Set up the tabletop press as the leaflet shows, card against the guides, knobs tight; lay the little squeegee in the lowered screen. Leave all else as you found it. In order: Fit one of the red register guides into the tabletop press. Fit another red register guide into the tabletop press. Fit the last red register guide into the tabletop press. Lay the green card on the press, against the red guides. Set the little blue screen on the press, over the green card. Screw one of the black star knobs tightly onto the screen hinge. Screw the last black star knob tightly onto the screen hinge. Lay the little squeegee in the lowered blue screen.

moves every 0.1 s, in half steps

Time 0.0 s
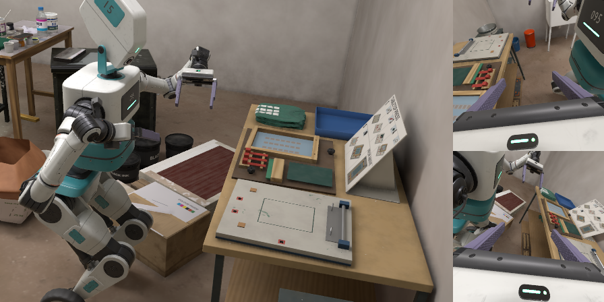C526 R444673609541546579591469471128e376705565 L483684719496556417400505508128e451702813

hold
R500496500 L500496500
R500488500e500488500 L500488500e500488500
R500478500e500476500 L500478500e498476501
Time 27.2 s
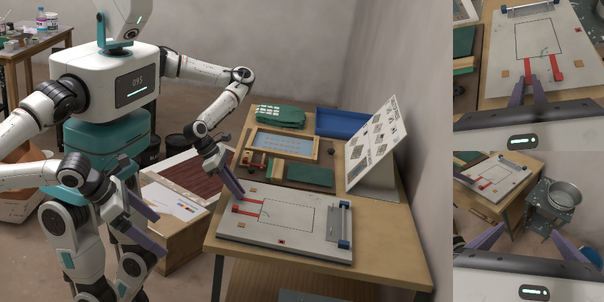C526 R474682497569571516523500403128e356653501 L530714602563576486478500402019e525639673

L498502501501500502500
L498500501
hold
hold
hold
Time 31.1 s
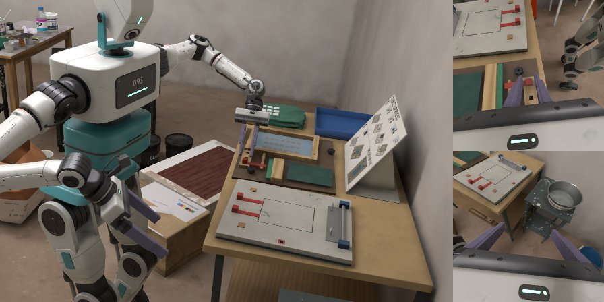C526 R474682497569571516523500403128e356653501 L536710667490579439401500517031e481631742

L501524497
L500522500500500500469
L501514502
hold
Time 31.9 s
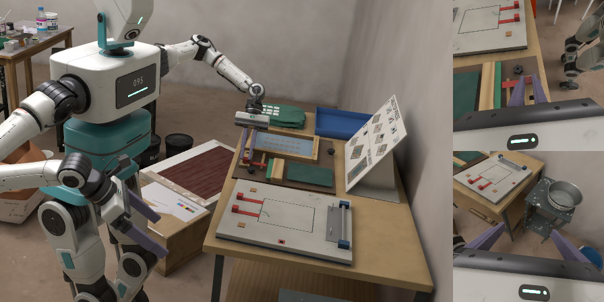C526 R474682497569571516523500403128e356653501 L536712667489579439402500517019e483630741

L499460498
L501452491500498500500
L507458460500488500500
L515470427500478500500
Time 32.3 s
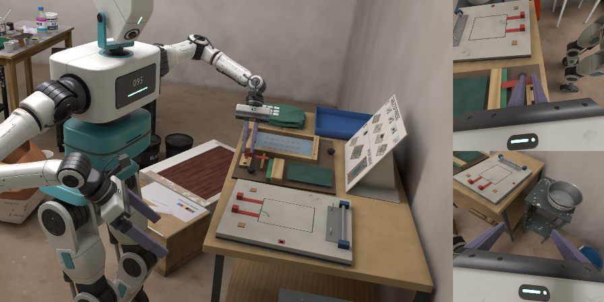C526 R474682497569571516523500403128e356653501 L537703661493579439401500511019e480631742

L520484407500470500500
L521496400500464500500
L520500396500462500500
L520500396499462498500
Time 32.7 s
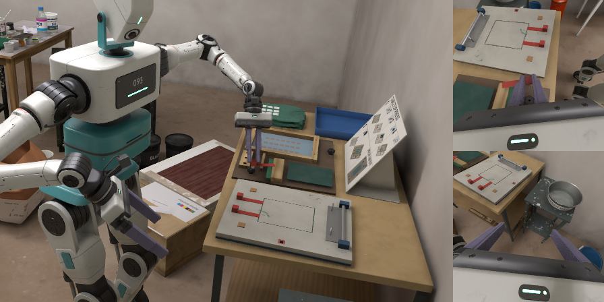C526 R474682497569571516523500403128e356653501 L542702639509580440401500485019e489629737

L519500401499464498500
L519498405498464501500
L519498405498464501500
L520500403499464498500
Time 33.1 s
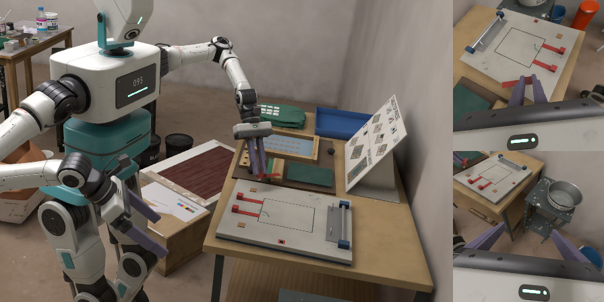C526 R474682497569571516523500403128e356653501 L546702617525579445409500459019e504626725

L519500401499462498500
L521498400497460499500
L522498402498458501500
L522498402500458500500
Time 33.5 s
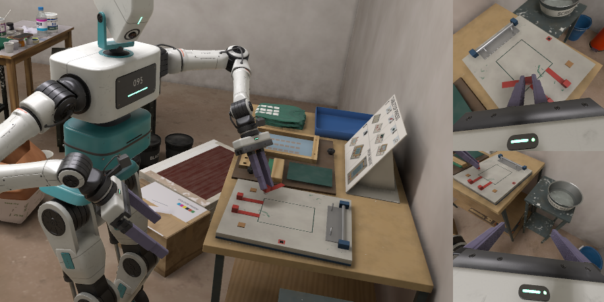C526 R474682497569571516523500403128e356653501 L550702595540579454425500434019e519628702

L521498400499460498500
L519498401499462498500e526508359
L518498404499462498500e512506356
L518498404500462500500e498498360
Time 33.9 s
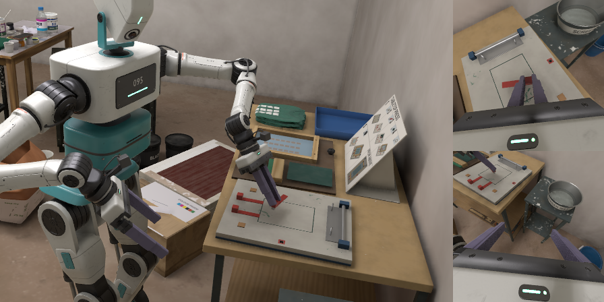C526 R474682497569571516523500403128e356653501 L555702573552579468447500415019e526630671

L517500402500462500500e483502360
L517498402499464498500e467510360
L514506410499468498500
L513516421499472498500
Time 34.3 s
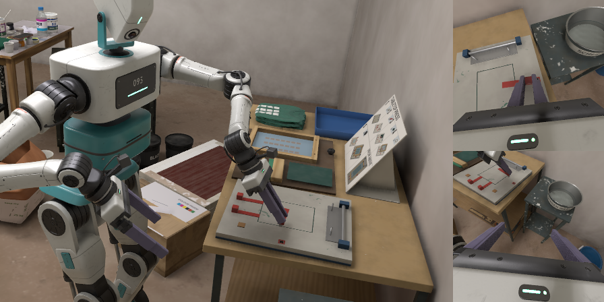C526 R474682497569571516523500403128e356653500 L558702552559579483471501404019e519632640

L508530447497482499500
L504540474497492499500
L504532494500498500500
L503514501
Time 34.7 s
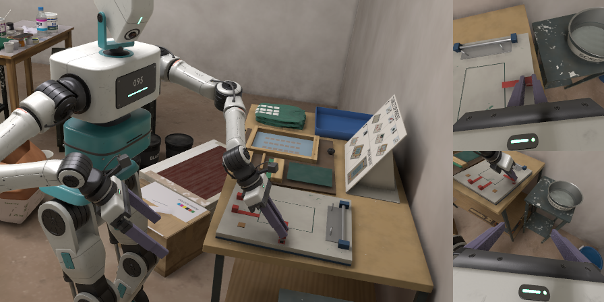C526 R474682497569571516523500403128e356653501 L559709547560579486478500403019e512638629

hold
hold
L501510502
L501518502
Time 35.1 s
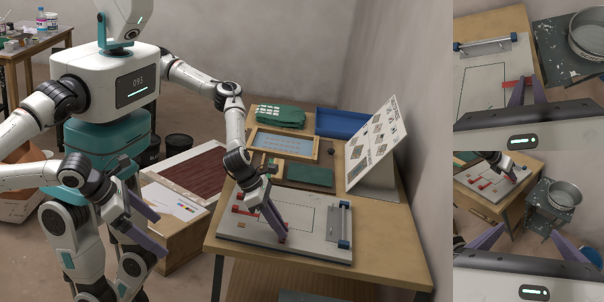C526 R474682497569571516523500403128e356653501 L559711547560579486477500403019e512638629

L500522500
L500522500
L500524500
L501524502499500503500
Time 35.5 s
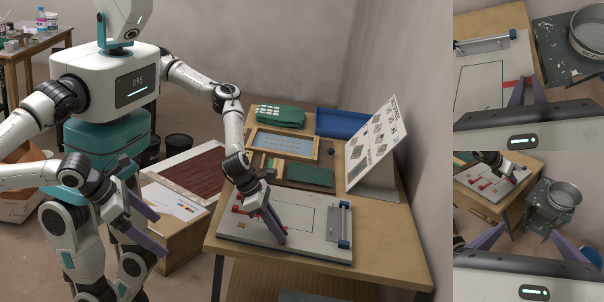C526 R474682497569571516523500403128e356653501 L559713547560579486477500403019e511640628

L501524502
L501522502
L501514502501500502500
L501506502
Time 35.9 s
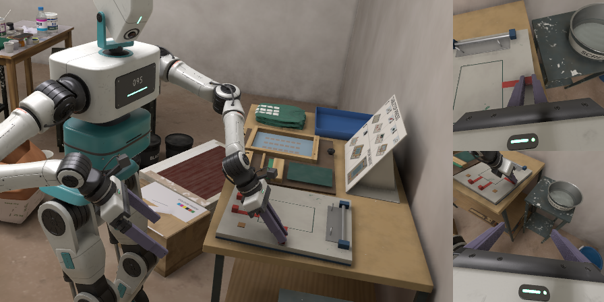C526 R474682497569571516523500403128e356653501 L559713547560579486477500403019e511640628

L501504502500500500500
hold
hold
hold
L501504502501498502512
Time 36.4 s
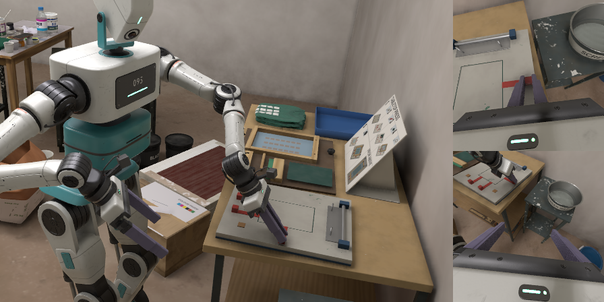C526 R474682497569571516523500403128e356653501 L559713547560578486477500403019e512640629

hold
L500504500500500500500
hold
R503500501500502500460 L500496500
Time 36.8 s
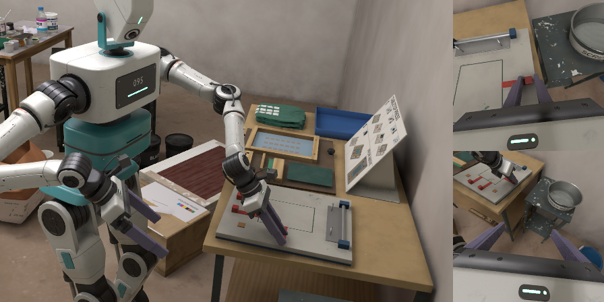C526 R474682497569571516523500403128e356653501 L559714547560579486478500403031e511641628

R516504513500504500460 L500478500
R530508526503508501460 L503462501500500500487
R534508529503508501460 L506466508500502500500
R532508525502508499460 L509476516498504501500
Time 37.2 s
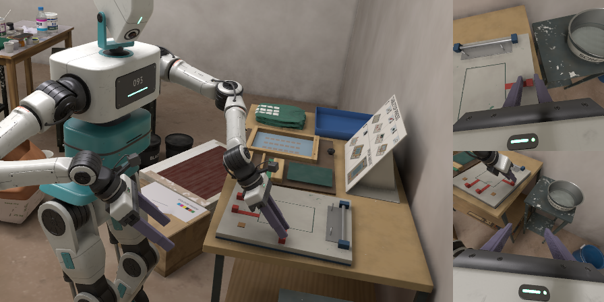C526 R479683501569571514518501402084e359648497 L560708548560579485477500403031e513637630

R532506525504508498460 L510480520
R526508522504508498460e518480486 L510480520498504501500
R529510523503508501474e534558499 L512484523496506502500
R543510536504510500500e555586501 L520492537494508502500
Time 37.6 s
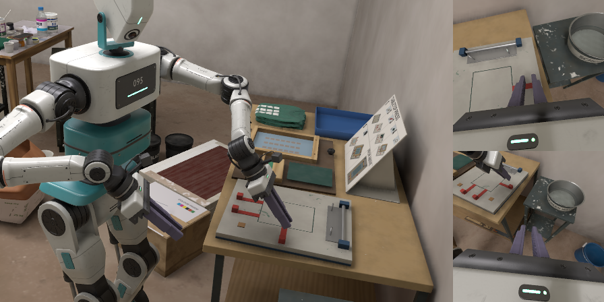C526 R485685506570571511512503401018e364648495 L562704552559579481473497404018e518635638

R556510546504514500500 L531500552494510502500
R560514551504516500500 L535504563493514503500
R568516558504518500500 L539506573491516504500e527492606
R576518562504520500500 L542506580491518504500
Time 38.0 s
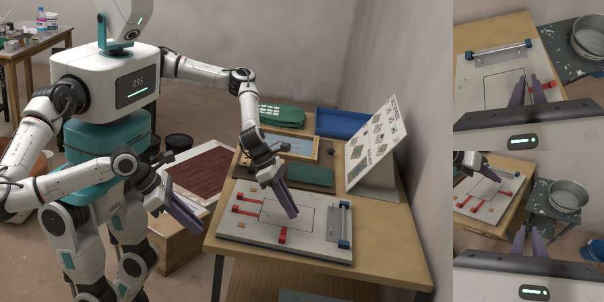C526 R499688517570571505500507400018e383666496 L569704566555578471464491407018e524633658

R578518563506520500500 L543506582491518504500
R578518563506520500500 L544506584491518504500
R576518563507522501500 L543506582491518504500
R577518565507522501500 L543506582489518505500e488496590
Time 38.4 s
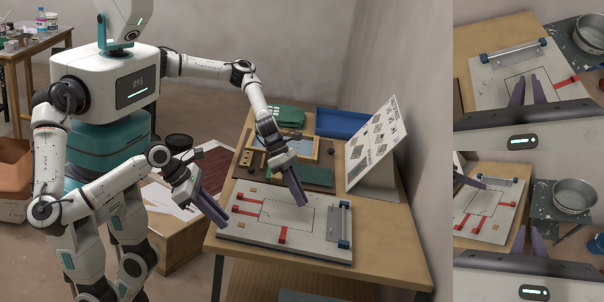C526 R516692532570571497484512402018e408679506 L579705584548577458452484414018e525634682

R576520563506520500500 L540504581489518505500e483492583
R576520563506520500500 L537504573493516503500e482496566
R575522564504522500500e590502555 L528504556494512502500e487502542
R576520563504522500500e589476536 L519502535496508502500
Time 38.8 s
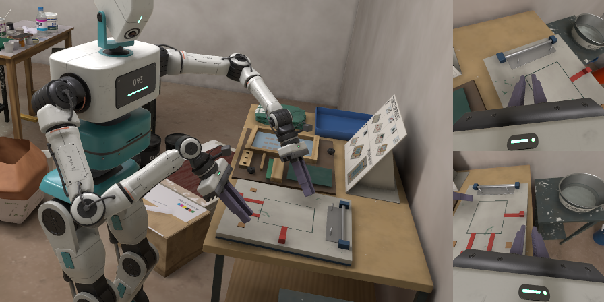C526 R533697546568572489468516407018e429682520 L587706600541575448443476421018e521633696

R576520562506520500500e586460529 L509502516
R576518563508520499500e584452534
R575520564509520501500e583446543 L500500500
R574522562507520501500e581440553
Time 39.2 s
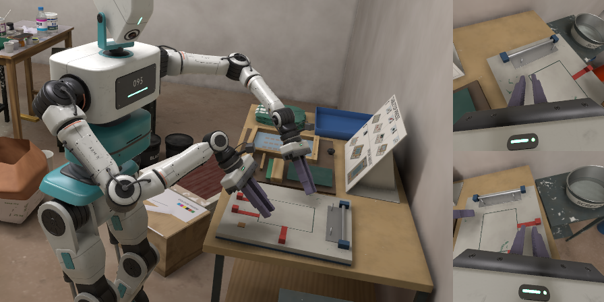C526 R550701561566573482454520414018e448671529 L588706602540575447442476422018e521633698

R573522561506518500500e574438562
R566520555506516500500e562440565
R551514544507514501500e544452559
R533510527506508500500e530468541
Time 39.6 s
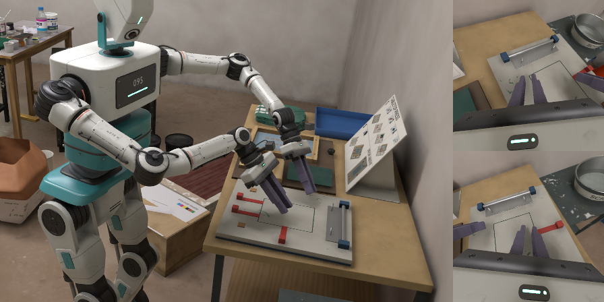C526 R565705573563574476443523421018e462658544 L588706602540575447442476422018e521633697

R516506513
R503502503502500499500
hold
hold
